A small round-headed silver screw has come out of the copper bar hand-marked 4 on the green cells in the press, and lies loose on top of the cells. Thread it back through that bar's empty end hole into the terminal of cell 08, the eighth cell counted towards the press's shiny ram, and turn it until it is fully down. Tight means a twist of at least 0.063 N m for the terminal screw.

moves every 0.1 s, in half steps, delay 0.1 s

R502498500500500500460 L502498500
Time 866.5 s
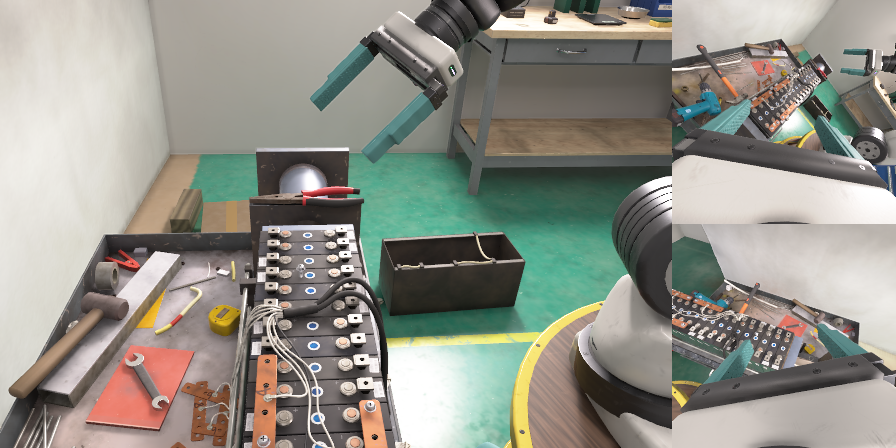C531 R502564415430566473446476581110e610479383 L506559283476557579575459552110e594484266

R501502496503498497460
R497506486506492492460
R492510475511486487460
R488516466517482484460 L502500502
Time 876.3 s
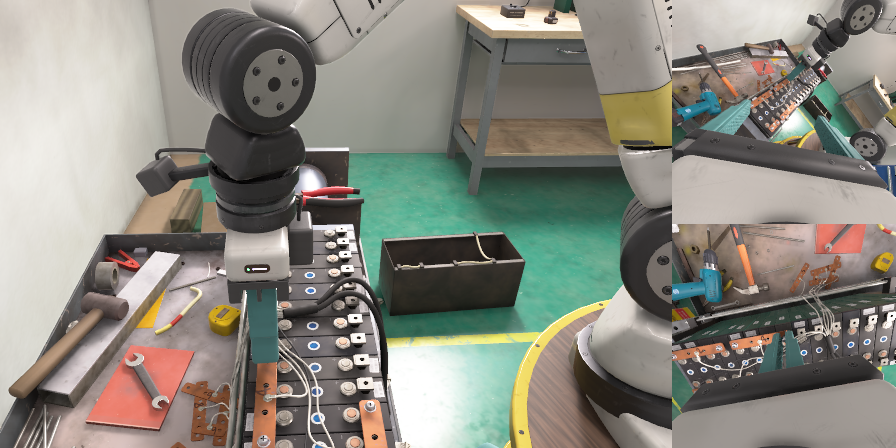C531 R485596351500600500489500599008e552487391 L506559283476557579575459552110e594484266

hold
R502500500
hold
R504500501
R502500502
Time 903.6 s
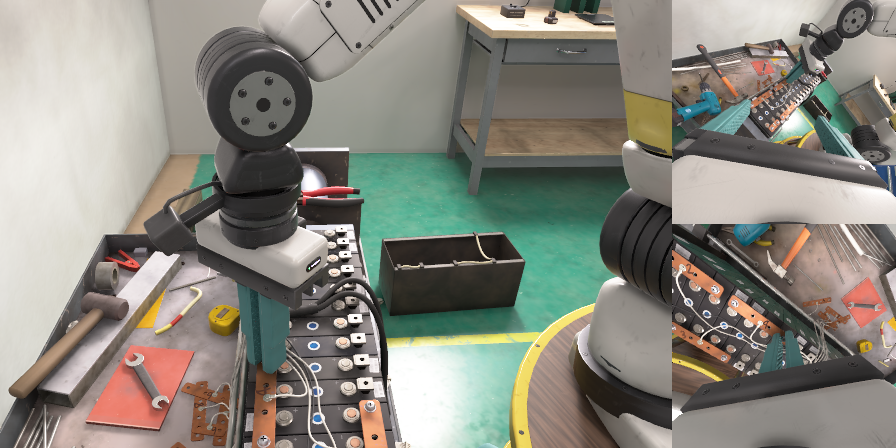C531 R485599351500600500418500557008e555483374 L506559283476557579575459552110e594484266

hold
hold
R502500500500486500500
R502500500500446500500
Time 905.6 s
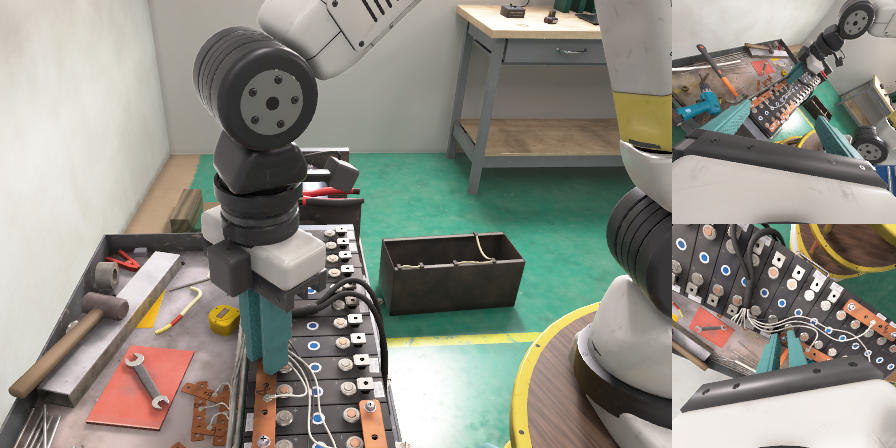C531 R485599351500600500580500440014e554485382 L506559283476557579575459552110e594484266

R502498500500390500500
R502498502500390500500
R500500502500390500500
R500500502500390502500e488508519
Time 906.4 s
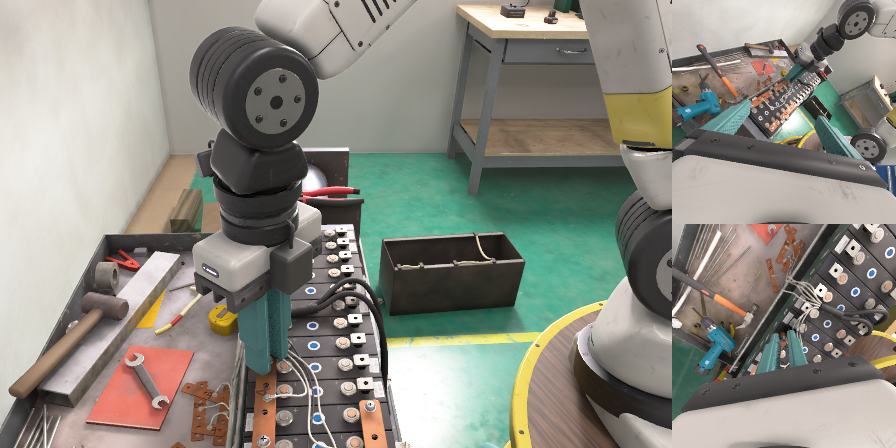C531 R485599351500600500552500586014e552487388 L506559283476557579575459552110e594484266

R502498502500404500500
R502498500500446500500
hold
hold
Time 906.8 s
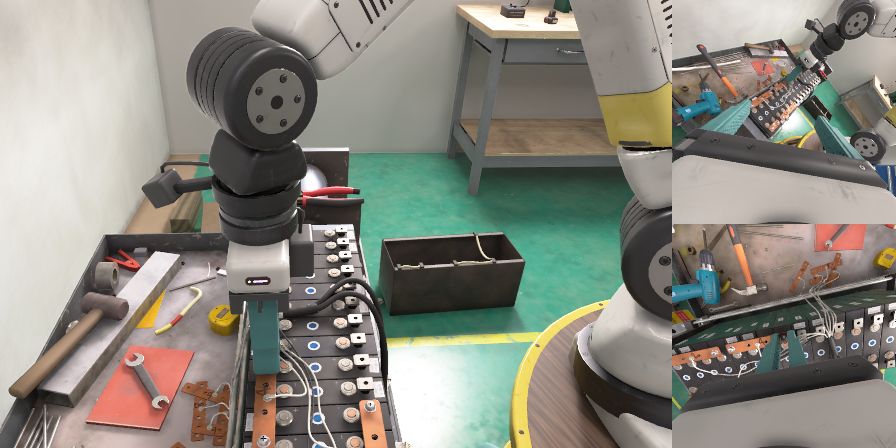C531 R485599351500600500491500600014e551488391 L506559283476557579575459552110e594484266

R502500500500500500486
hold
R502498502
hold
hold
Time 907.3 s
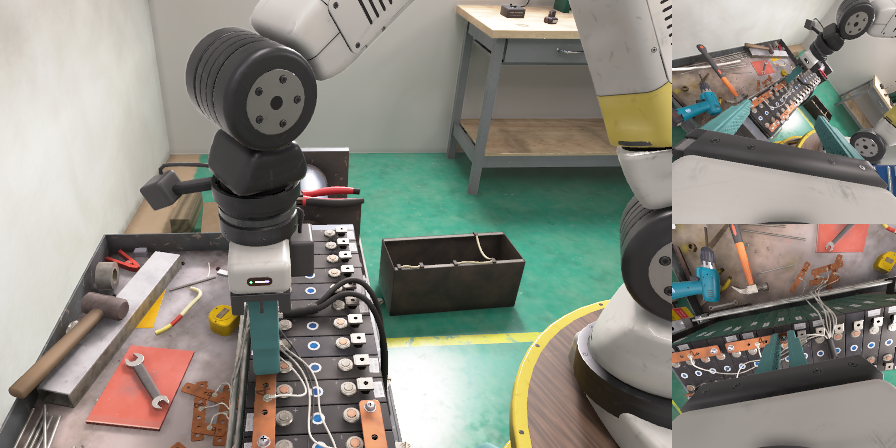C531 R485599351500600500488500599014e550488391 L506559283476557579575459552110e594484266

hold
R502500502500502500500
R502500502500534500500
R502500502500578500500
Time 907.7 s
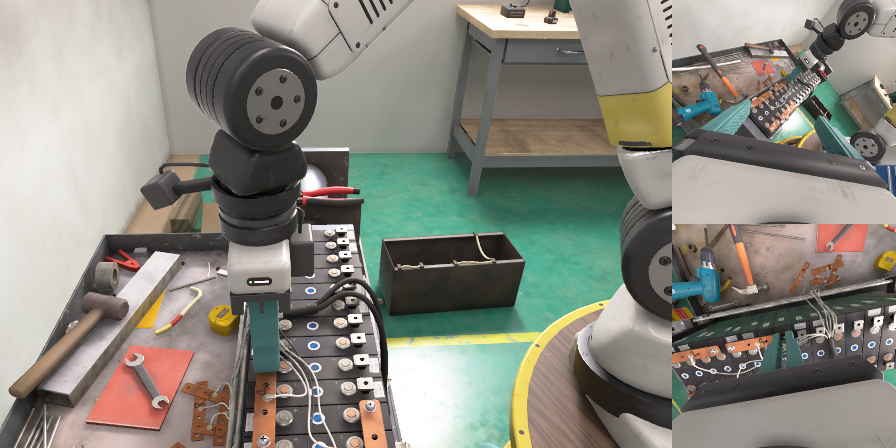C531 R485599351500600500492500600008e550488391 L506559283476557579575459552110e594484266

R502500502500602500500
R502500502500608500500
R502500502500610500500
R502500500500610500500
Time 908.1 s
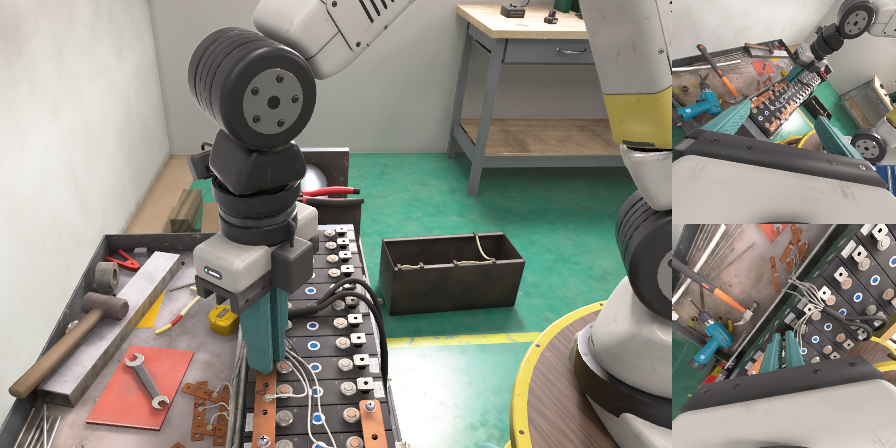C531 R485599351500600500563500578008e552486388 L506559283476557579575459552110e594484266

R502500500500608500500
R502500500500608500500
R502500500500610500500
R502500500500610500500
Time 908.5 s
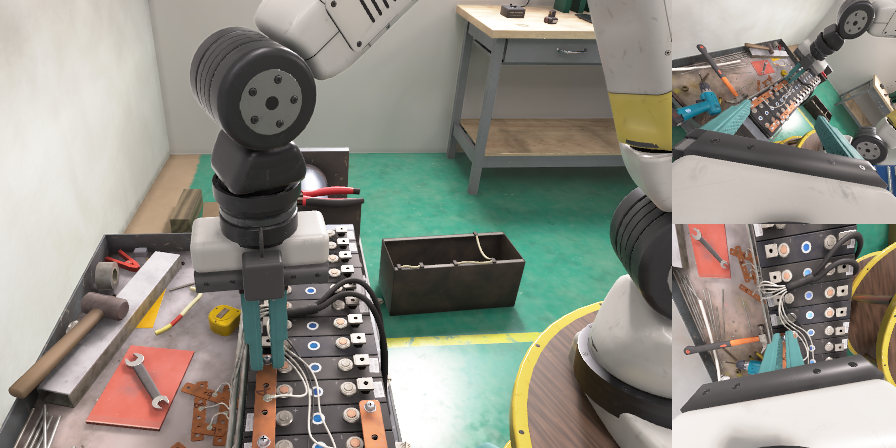C531 R485599351500600500600500506008e553485384 L506559283476557579575459552110e594484266

R502500500500610500500
R502500500500610500500
R502500500500610500500e497500495
R502500500500608500500e497502497
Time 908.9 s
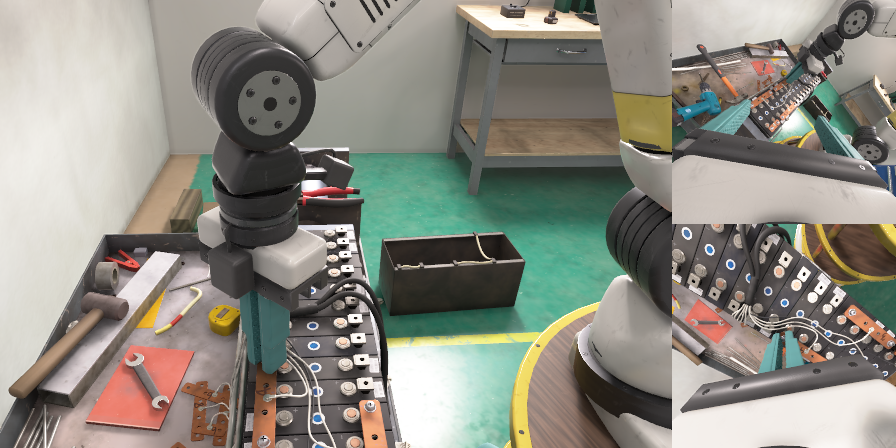C531 R485599351500600500572500430008e554485381 L506559283476557579575459552110e594484266

R502500500500608500500
R502500500500610500500
R502500500500610500500
R502500502500610500500
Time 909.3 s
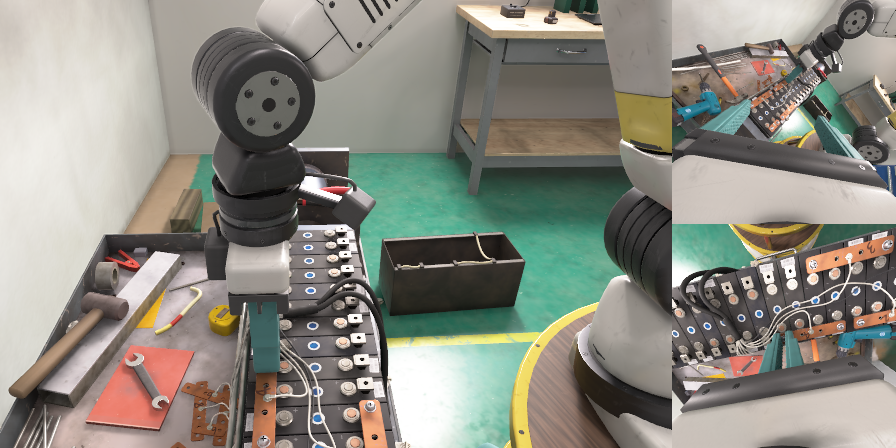C531 R485599351500600500497500400008e554484380 L506559283476557579575459552110e594484266

R502500502500610500500
R502498500500610500500
R502498500500610502500
R500498500500612502500
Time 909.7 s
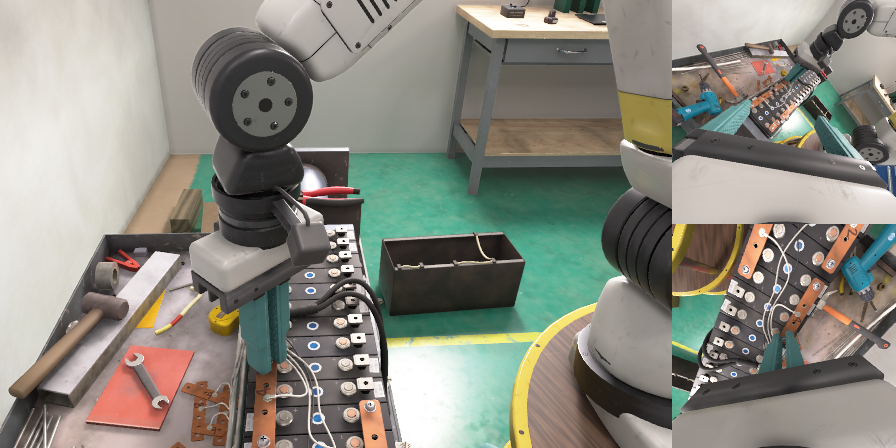C531 R485599351500600500432500426009e554484377 L506559283476557579575459552110e594484266

R502498500498612500500
R502498502498612500500
R502498502500604500500
R502498502500594500500
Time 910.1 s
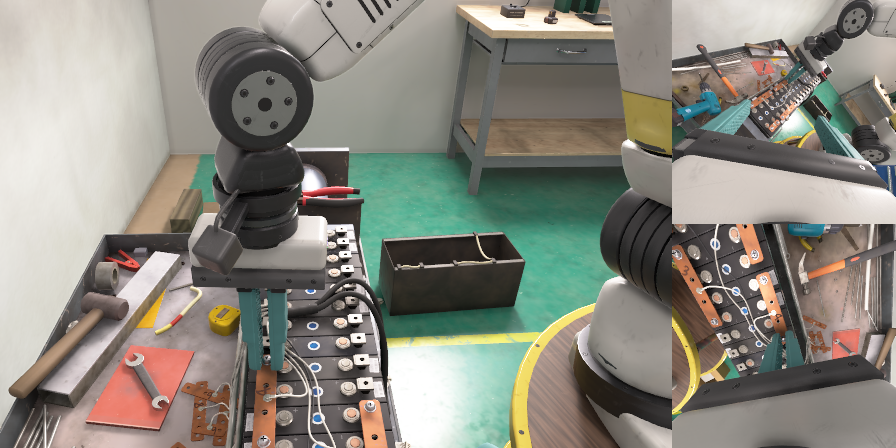C531 R485599351500600500401500510009e555483375 L506559283476557579575459552110e594484266

R502498502500582500500
R502498502500568500500
R502498502502554500500
R502498500502540500500
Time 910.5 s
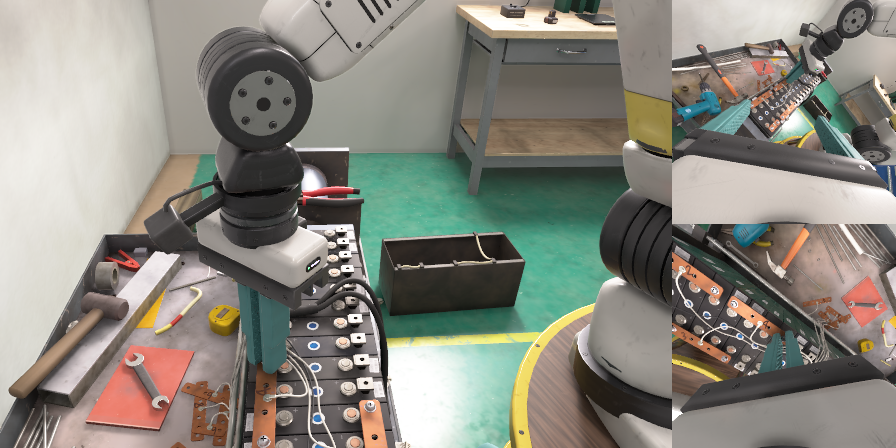C531 R485599351500600500421500562009e556483374 L506559283476557579575459552110e594484266

R502498500500524500500
hold
R502498502500504500500
hold
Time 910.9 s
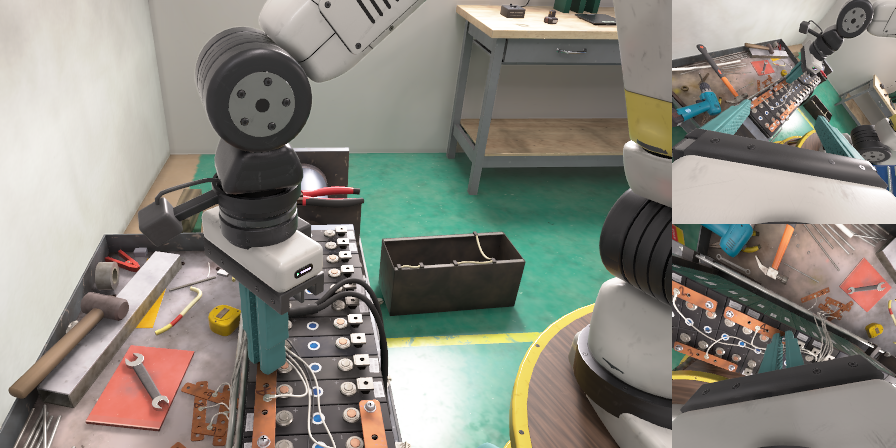C531 R485599351500600500431500572008e556483373 L506559283476557579575459552110e594484266

hold
R502498502500502500514
hold
hold
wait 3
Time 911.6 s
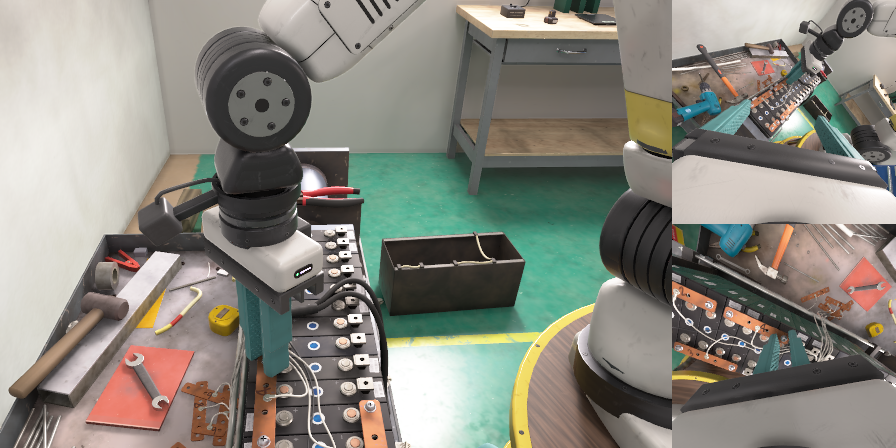C531 R485599351500600500431500573018e556483373 L506559283476557579575459552110e594484266

R502496500
R502486500
R502474500497500507500
R502460500497500521500
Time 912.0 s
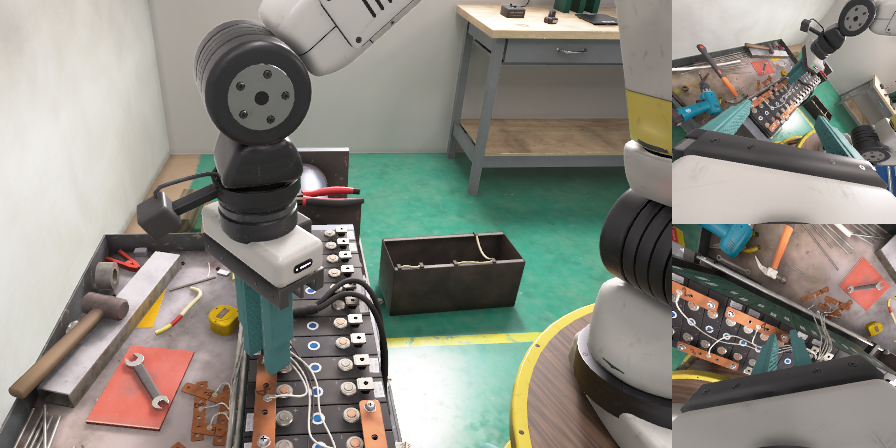C531 R485597351500600500432500573022e556483373 L506559283476557579575459552110e594484266

R502452502495500532500
R504450501494500536500
R509450502494500536500
R513452503494500536500
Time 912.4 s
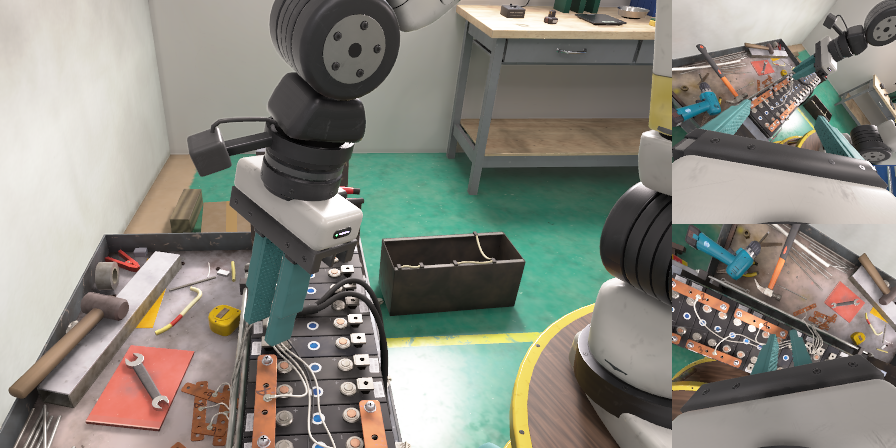C531 R485587351476597496433486573022e572479379 L506559283477557579575459552110e594484266

R517454504494500536500
R523456503493500534500e596502523
R526460504493500532500e593502503
R522470505496500526500e576504491
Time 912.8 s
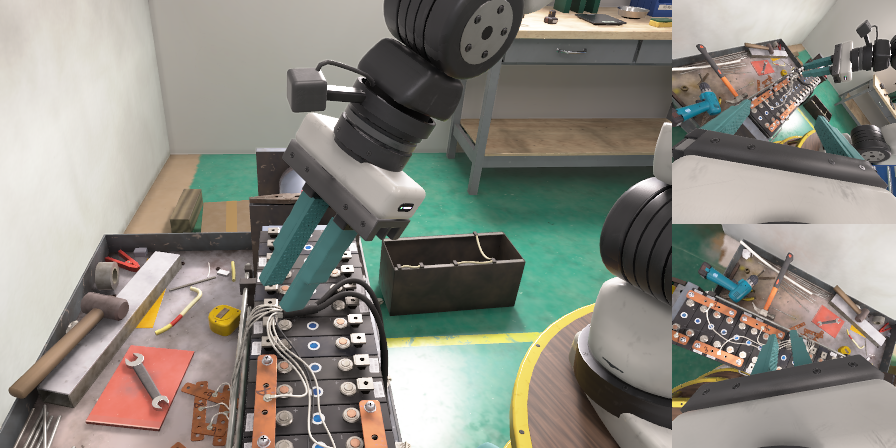C531 R489578351451587492439473574022e593478387 L506559283477557579575459552110e594484266

R515482503498500517500e549504489
R507492503498500509500
hold
hold
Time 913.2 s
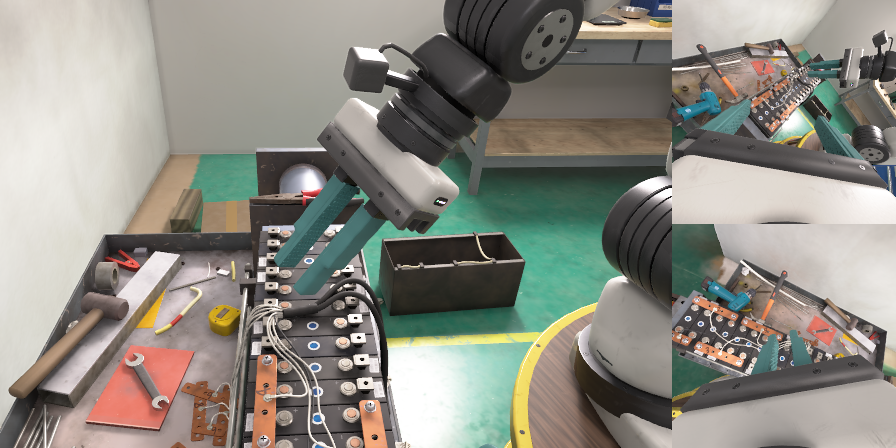C531 R492574352442581490442467575022e605479385 L506559283476557579575459552110e594484266

hold
hold
hold
hold
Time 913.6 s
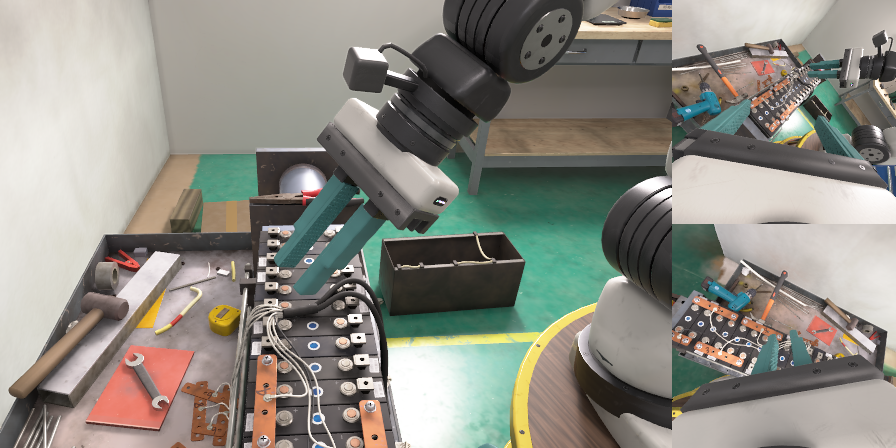C531 R492574352442581490442468575022e605479385 L506559283476557579575459552110e594484266

hold
hold
hold
hold
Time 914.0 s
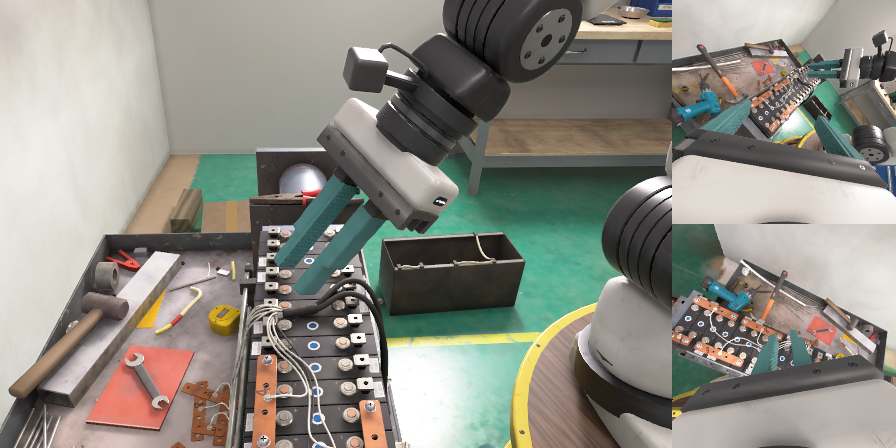C531 R492574352442581490442468575022e605479385 L506559283476557579575459552110e594484266

done
